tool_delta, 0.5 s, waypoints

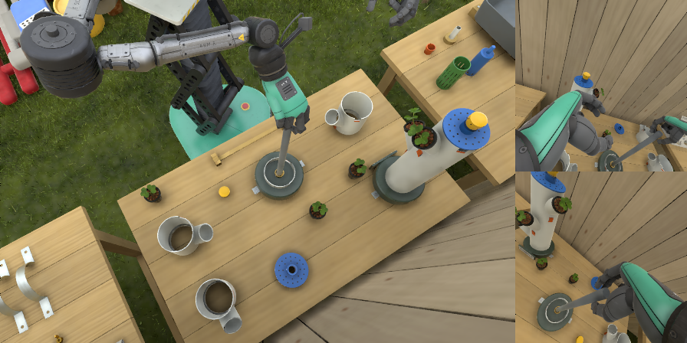R 75 697 371, -1 100 0, 60 1 -80, 25, tips 15 27 125, 24 67 126, 6 67 126, -10 41 64, -22 40 58. L 285 603 590, -56 48 -67, -76 0 65, 46, tips 15 -16 124, 23 -77 125, 6 -77 125, -10 -40 66, -22 -39 60. Base. Camera 1138, 0 95 32, 100 0 0

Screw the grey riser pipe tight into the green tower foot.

R497500500500500392501t500500500i500500500m500501500r500499502l501499502 L500500500t500500500i500499500m500499500r500499499l500500500 B500500500
